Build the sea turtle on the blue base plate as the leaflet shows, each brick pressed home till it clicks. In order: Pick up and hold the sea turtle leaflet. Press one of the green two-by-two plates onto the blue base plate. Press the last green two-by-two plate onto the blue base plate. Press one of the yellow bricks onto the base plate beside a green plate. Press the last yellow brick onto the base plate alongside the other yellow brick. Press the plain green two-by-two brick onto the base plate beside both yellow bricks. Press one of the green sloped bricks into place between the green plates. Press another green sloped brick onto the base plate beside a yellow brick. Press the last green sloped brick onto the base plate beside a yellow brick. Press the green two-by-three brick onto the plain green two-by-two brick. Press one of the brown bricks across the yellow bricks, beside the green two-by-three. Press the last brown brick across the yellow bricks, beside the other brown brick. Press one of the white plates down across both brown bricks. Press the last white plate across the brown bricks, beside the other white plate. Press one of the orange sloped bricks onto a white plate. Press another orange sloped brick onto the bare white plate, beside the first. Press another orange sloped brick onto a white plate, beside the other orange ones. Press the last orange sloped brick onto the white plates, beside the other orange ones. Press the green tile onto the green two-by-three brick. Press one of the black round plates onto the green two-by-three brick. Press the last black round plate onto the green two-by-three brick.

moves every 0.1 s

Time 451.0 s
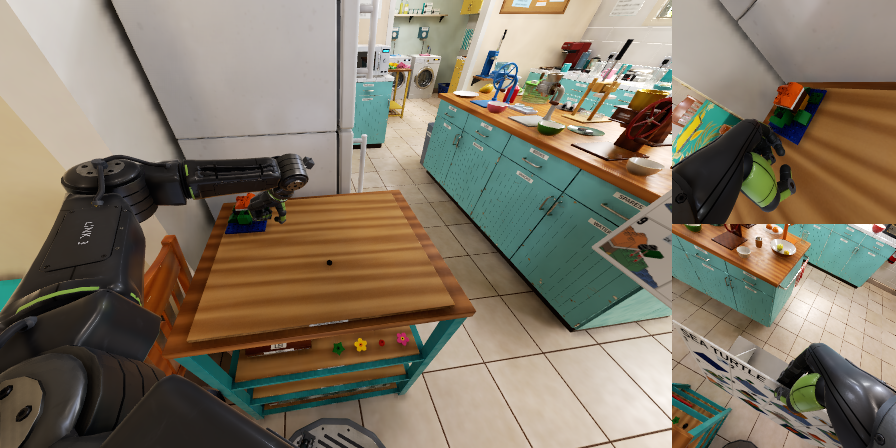C541 R658518283465591522593532517000t514540624i519553625m504553625r487552621l473551609e618518223 L451609378499600500590501456005t517467606i518438608m506457574r490460566l478461560e410549325 E524541

L528502482500518500500e504496502
L528503482500518500500e506497503
L528504482500518500500
L528503482499518500500
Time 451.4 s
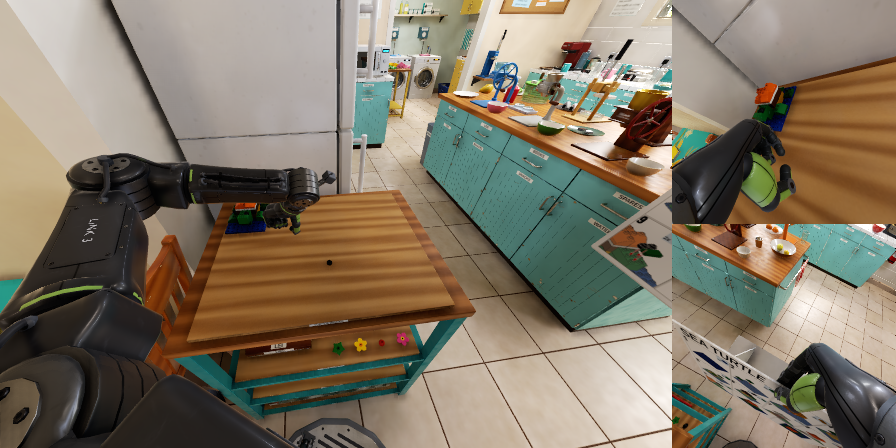C541 R658518283465591522593532517000t514540624i519553625m504553625r487552621l473551609e618518223 L465611369499600501572501431005t517467606i518438608m506457574r490460566l478461560e412548326 E524541

L528503481499518500500
L529502481500518499500
L528502482500518499500
L527503483500518500500e511498505
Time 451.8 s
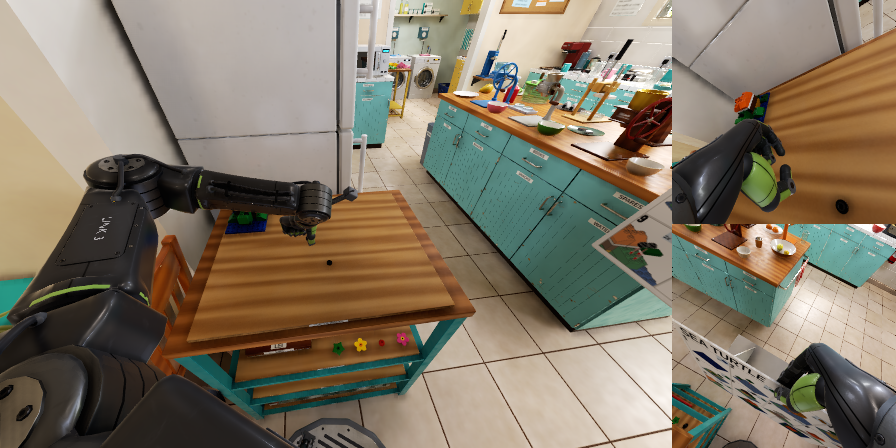C541 R658518283465591522593532517000t514540624i519553625m504553625r487552621l473551609e618518223 L478612361499600500551500414005t517467606i518438608m506457574r490460566l478461560e416548328 E524541

L525503483500518500500e509497504
L523503485500518500500
L519503487500516500500
L517503488500512499500
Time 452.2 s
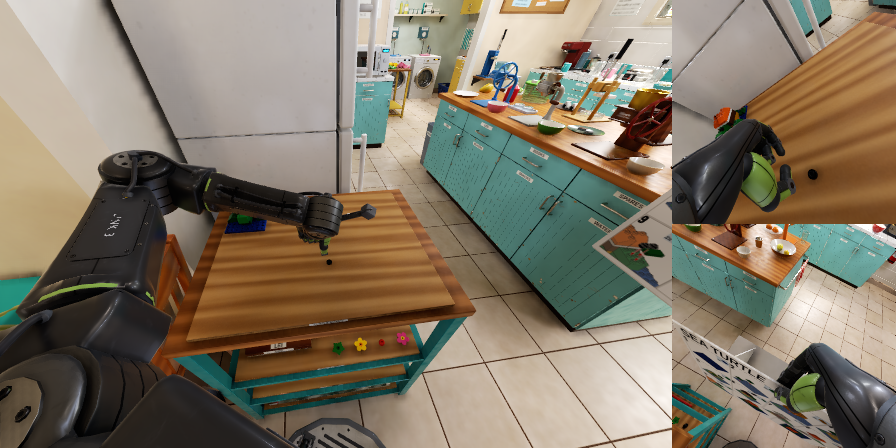C541 R658517283465591522593532517000t514540624i519553625m504553625r487552621l473551609e618517223 L488614355499600500527501404005t517467606i518438608m506457574r490460566l478461560e420548330 E524541

L513505491500506499500
L507508494
L502507497
L500503499
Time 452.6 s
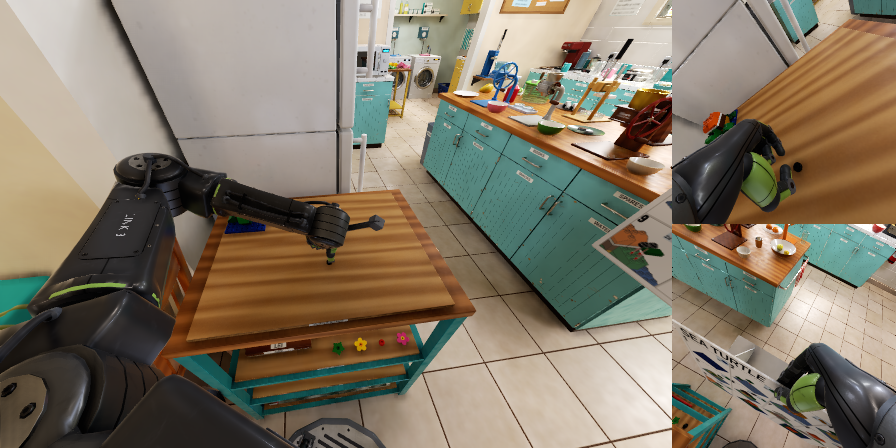C541 R658517283465591522593532517000t514540624i519553625m504553625r487552621l473551609e618517223 L492617352500600500522501402005t517467606i518438608m506457574r490460566l478461560e423549331 E524541

hold
hold
hold
hold
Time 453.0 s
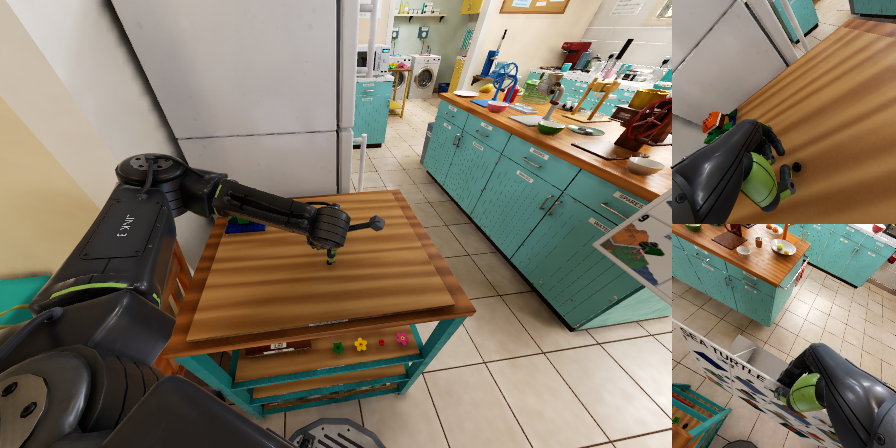C541 R658517283465591522593532517000t514540624i519553625m504553625r487552621l473551609e618517223 L493617352500600500522501402005t517467606i518438608m506457574r490460566l478461560e423549331 E524541

L498499500
L497499500
hold
hold
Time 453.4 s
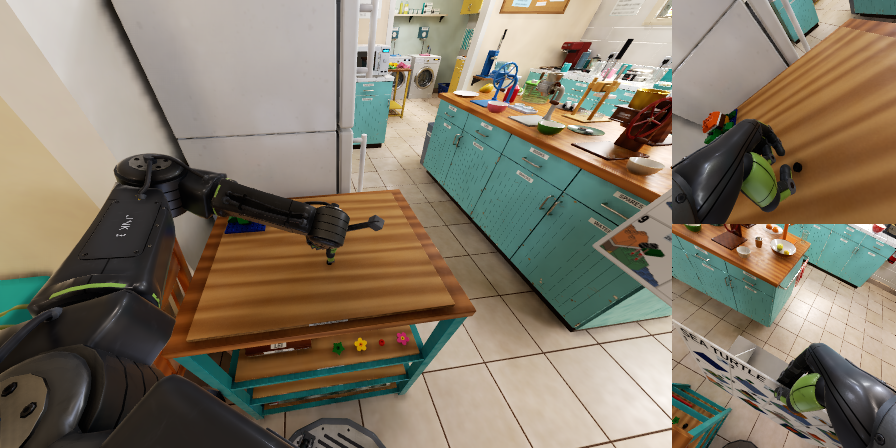C541 R658517283465591522593532517000t514540624i519553625m504553625r487552621l473551609e618517223 L492617352500600500522500402005t517467606i518438608m506457574r490460566l478461560e423549331 E524541

hold
L499508499500501500500
L500517499
L500519500e503508502
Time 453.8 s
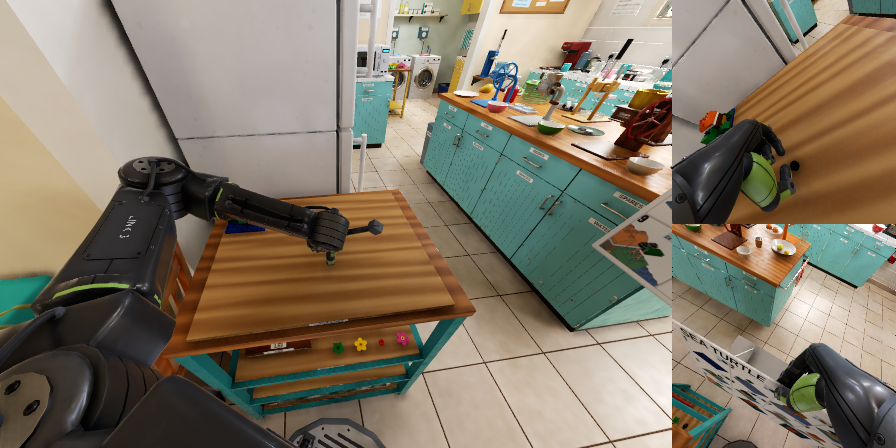C541 R658517283465591522593532517000t514540624i519553625m504553625r487552621l473551609e618517223 L492621352499600500521500402005t517467606i518438608m506457574r490460566l478461560e423551331 E524541

L499515500500500499500e502505501
L499510499e502504501
L499506499e502503501
hold
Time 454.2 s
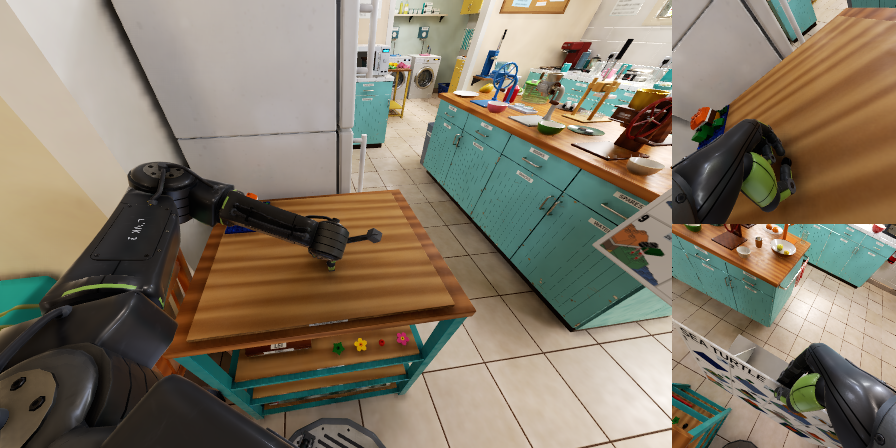C541 R658518283465591522593532517000t514540624i519553625m504553625r487552621l473551609e618517223 L493626352500600500521500402005t517467606i518438608m506457574r490460566l478461560e424554331 E524541

hold
hold
hold
Lt500495501i500505500
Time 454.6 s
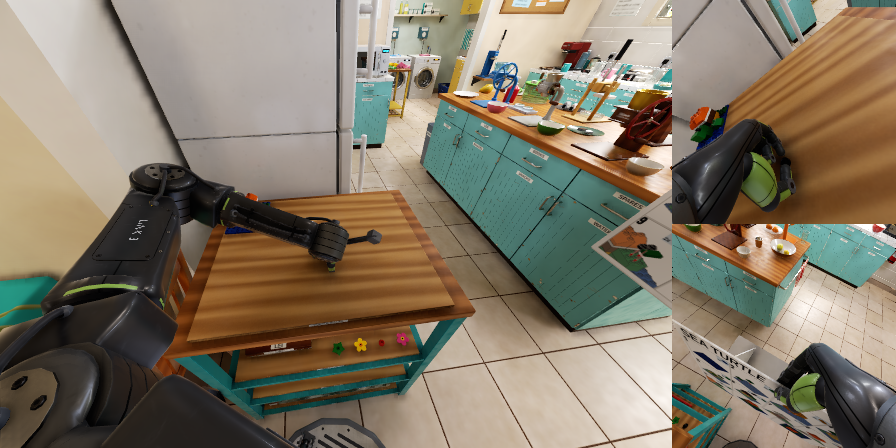C541 R658518283465591522593532517000t514540624i519553625m504553625r487552621l473551609e618518223 L493627352500600500521500402005t517467606i518438608m506457574r490460566l478461560e424554331 E524541

L499500500
Lt500496500i500505500
L499501499i500505500
Lt500504500
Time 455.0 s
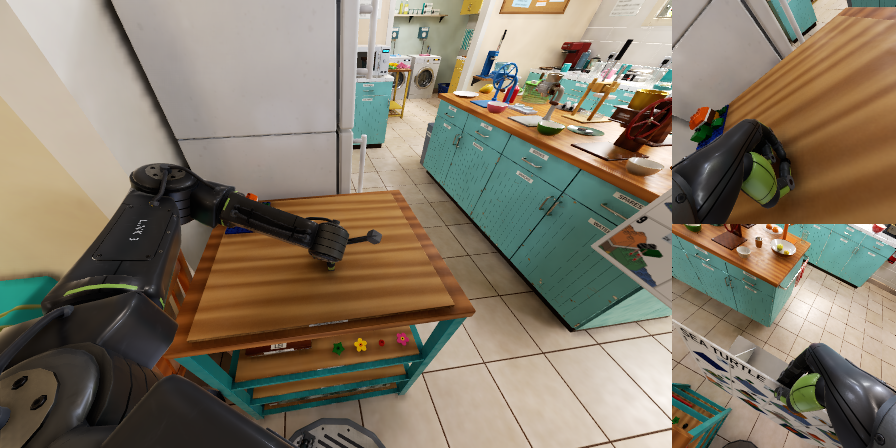C541 R658518283465591522593532517000t514540624i519553625m504553625r487552621l473551609e618518223 L493627352500600500521500402000t517463607i518443608m506457574r490460566l478461560e424554332 E524541

Lt500503499i500501499
Lt501499498i501503497m500500498r500500499l501500498
Li501503498m500500497r500500497l501500497
L499500499i501503499m500500497
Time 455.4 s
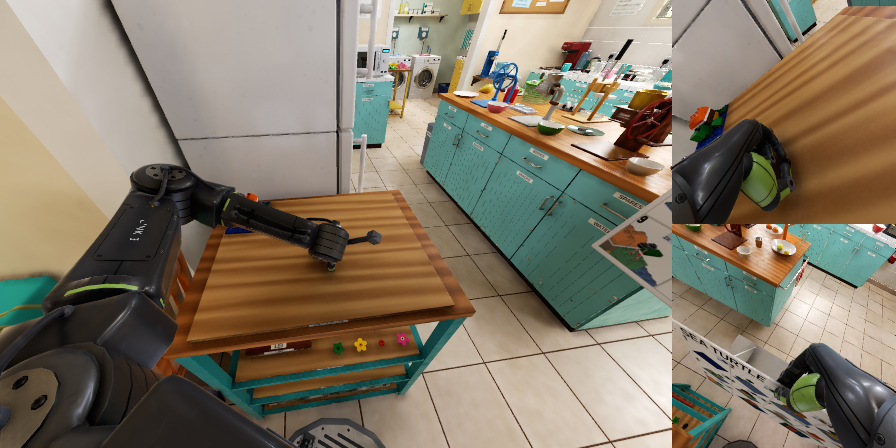C541 R658518283465591522593532517000t514540624i519553625m504553625r487552621l473551609e618518223 L493627352500600500521500402000t518465606i519444607m506457572r490460564l479461558e424554331 E524541

Lt500497499i500504499m500500497r500500497l501500497
Lm500500497r500500497
Lm500500497l500500498
L498499500m500500497r500500497l500500498
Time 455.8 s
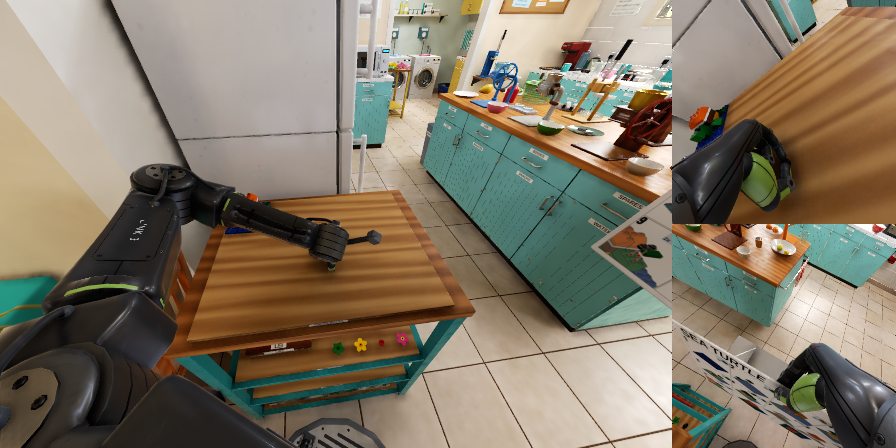C541 R658518283465591522593532517000t514540624i519553625m504553625r487552621l473551609e618518223 L493627352500600500521500402000t518465606i519445607m506457569r490460561l479461555e424554331 E524541

L495491501m500500497r500499498l500499498
L489482505500499500500
L478480511500494499500m500499498r499499499l500499499
L468483517500487499500t500498499m500499500r499499500
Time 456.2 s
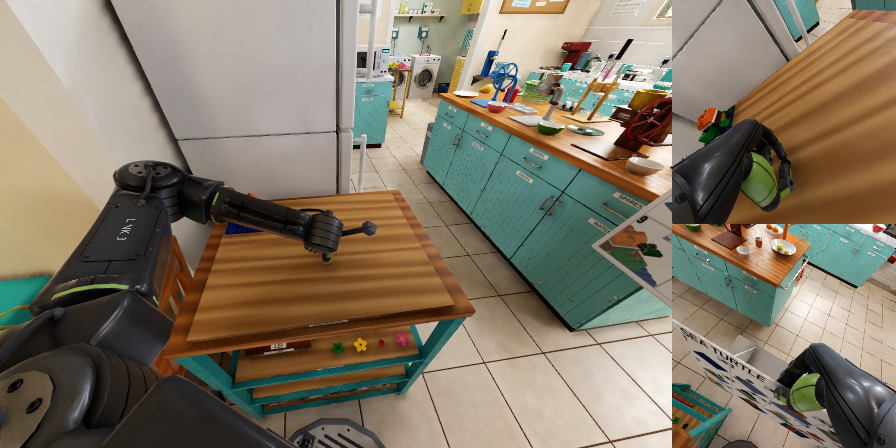C541 R658518283465591522593532517000t514540624i519553625m504553625r487552621l473551609e618518223 L488621355501600500524500403000t518465606i519445608m506456565r490459559l479460553e419552330 E524541

L460486522500484499500m500500501l500500501e477492489
L456486525501483500500m500500502r500499501
L454486525501483500500i501503499m500500502r500500501
L454487524500484499500
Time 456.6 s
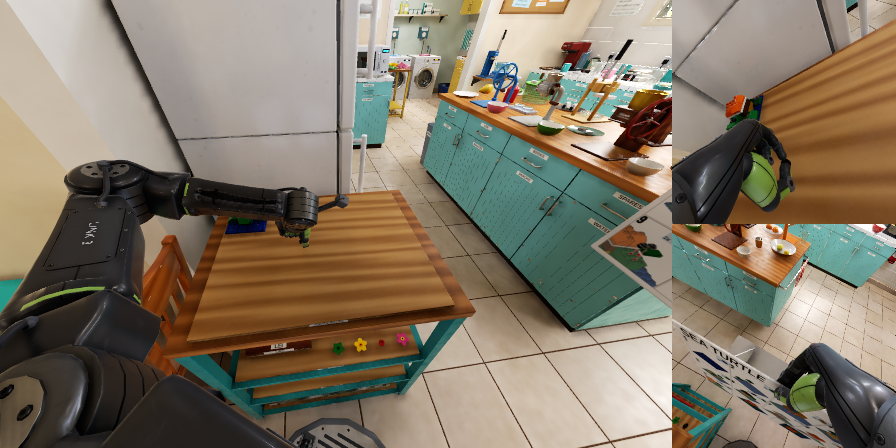C541 R658518283465591522593532517000t514540624i519553625m504553625r487552621l473551609e618518223 L470616365501600501548500412000t518465606i519445608m506456567r490458559l478460554e408550324 E524541

L454487525500484499500
L454487525501484500500
Rt503520492i501486495r500498499 L455487525501484500500e487495490
L455487525501483500500
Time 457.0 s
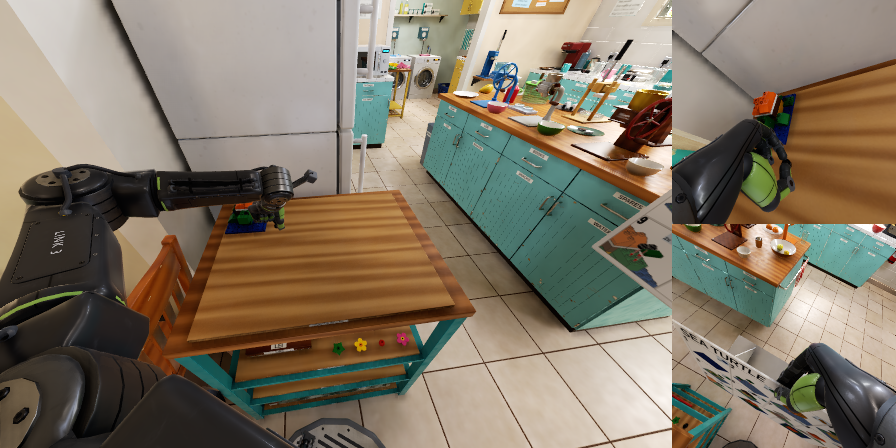C541 R658518283465591522593532517000t514540624i519553626m504553625r487552621l473551609e618518223 L453611375502600501565500424000t518465606i519445608m506456567r490459560l478460554e401549319 E524541

L455487524501483500500
L455487524501484500500
L456487524501483500500
L458488523501483499500
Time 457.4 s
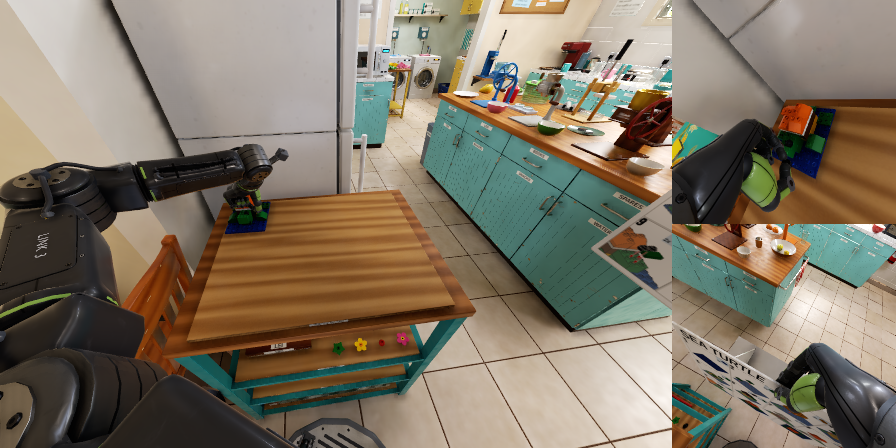C541 R658518283465591522593532517000t514540624i520553626m504553625r487552621l473551609e618517223 L434606386502600503582500442000t518465606i519445608m506456567r490459560l478460554e398548317 E524541

L466491518501487500500e503496502
L474496513501491500500
L485501508501495500500
L492505503
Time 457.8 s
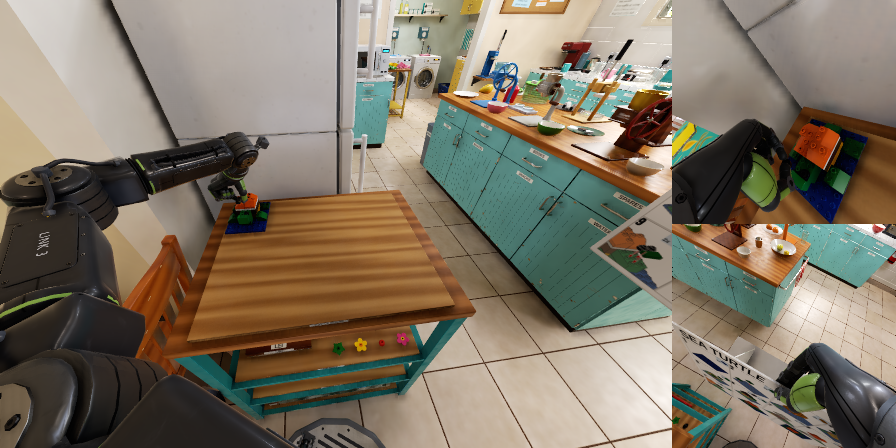C541 R658518283465591522593532517000t514540624i520553626m504553625r487552621l473551609e619518223 L420603394502600504591500458000t518465606i519445608m506456567r490459560l478460554e399548317 E524541

L497503501
L498501499
hold
hold
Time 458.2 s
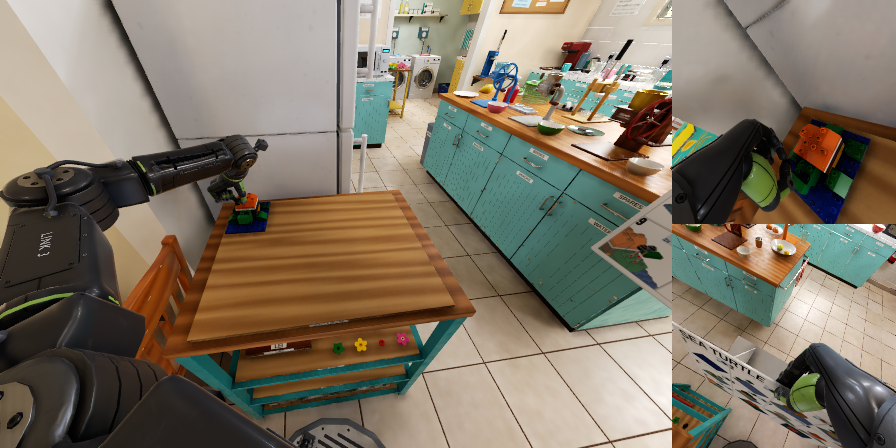C541 R658518283465591522593532517000t514540624i520553626m504553625r487552621l473551609e619518223 L420605394502600504591500459000t518465606i519445608m506456567r490459560l478460554e399548317 E524541

hold
hold
L500499499
L501499499
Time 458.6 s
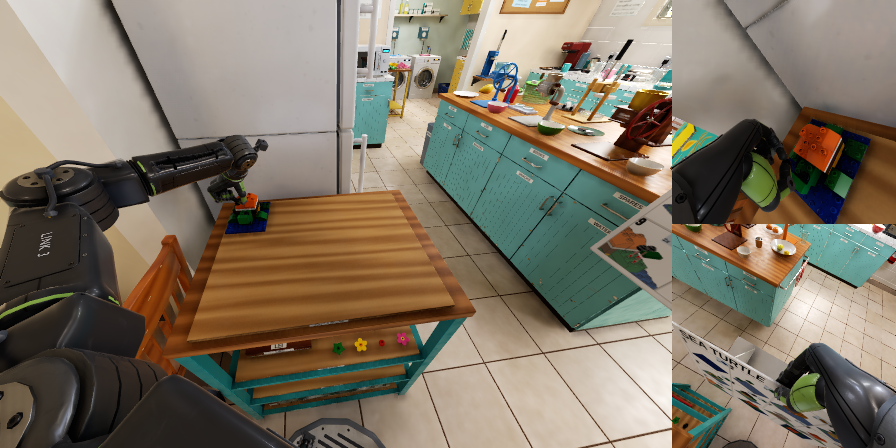C541 R658518283465591522593532517000t514540624i520553626m504553625r487552621l473551609e619518223 L420605394502600504591500459000t518465606i519445608m506456567r490459560l478460554e399548317 E524541

hold
hold
hold
L499500498504500499500
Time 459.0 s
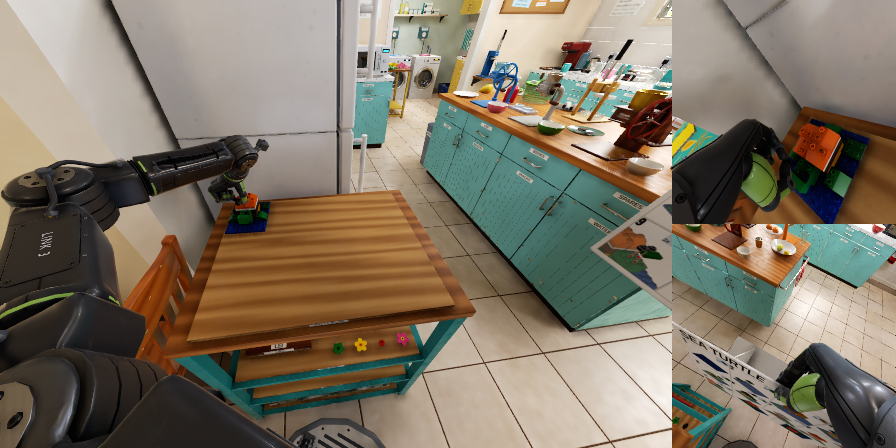C541 R658518283465591522593532517000t514540624i520553626m504553625r487552621l473551609e619518223 L420605394502600504591500459000t518465606i519445608m506456567r490459560l478460554e399548317 E524541

L499501497508500497500
L498503497506500498500
L499504498
L500505499
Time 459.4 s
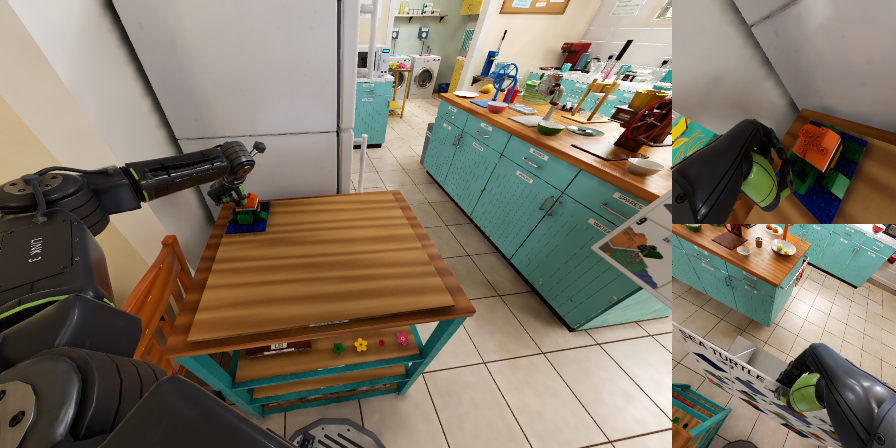C541 R658518283465591522593531517000t514540624i520553626m504553625r487552621l473551609e619518223 L420606394504599512591501459000t518465606i519445608m506456567r490459560l478460554e396550315 E524541

L500504500
L499502499
L499500499
hold
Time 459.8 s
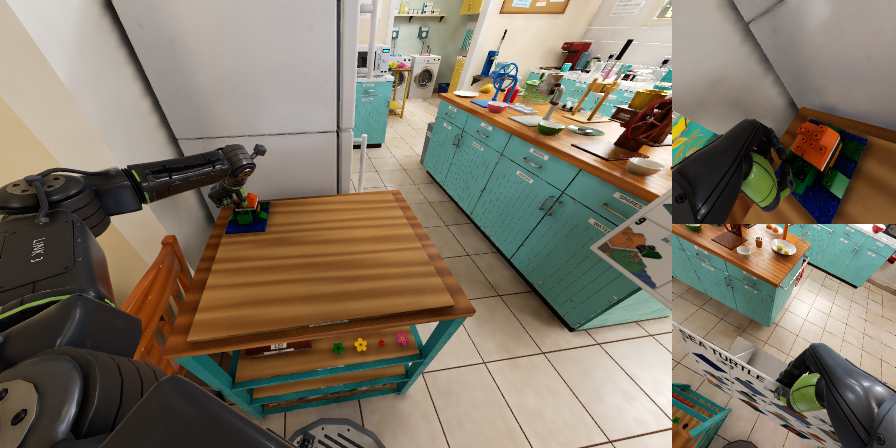C541 R658518283465591522593532517000t514540624i520553626m504553625r487552621l473551609e618518223 L420608394504599512591501459000t518465606i519445608m506456567r490459560l478460554e396550315 E524541

hold
L500504499502500500500
L500510499503500501500
L500512499
